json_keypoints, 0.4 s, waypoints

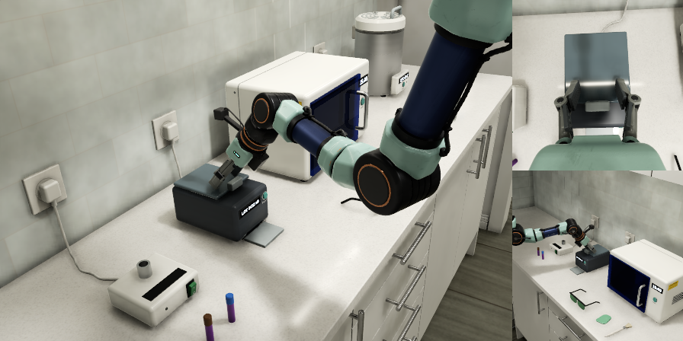R 543 85 126, 56 26 -79, 42 -91 0, 60. Base. Camera -364 502 649, 78 -43 -46, -50 -86 -5
{"arm": {"points": [475.7, 54.4, 220.3, 526.7, 121.3, 125.9, 559.8, 49.0, 126.1]}, "base": [0.0, 0.0, 0.000]}

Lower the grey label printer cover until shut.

{"arm": {"points": [465.3, 49.8, 251.7, 507.9, 133.3, 157.0, 556.2, 27.9, 156.8]}, "base": [0.1, -0.1, 0.000]}
